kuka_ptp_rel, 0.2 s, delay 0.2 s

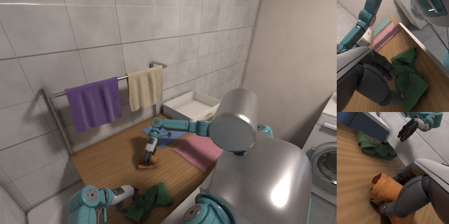R joints 83 9 -64 50 113 -80 -80, 562 20 24, -11 28 -95, -35 89 30, 32, tips 15 21 124, 21 67 126, 4 69 126. L joints 56 79 -38 117 123 -73 -60, 402 274 98, 0 -14 -99, 1 99 -14, 37, tips 15 -21 125, 21 -73 126, 4 -72 125. Torso joints 185. Base. Camera 30 456 762, 57 -64 -51, -75 -66 -1

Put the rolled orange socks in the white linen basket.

R: PTP_REL {A1 -0.05, A2 -0.08, A3 -0.01, A4 -0.07, A5 -0.05, A6 0.05, A7 -0.04}
R: GRIP(10.0)
R: SET_thumb({thumb_x 0.1, thumb_y 2.2, thumb_z 0.2})
R: SET_index({index_x 0.1, index_y -2.6, index_z 1.1})
R: SET_middle({middle_x -0.1, middle_y -2.2, middle_z 0.2})
L: GRIP(36.6)
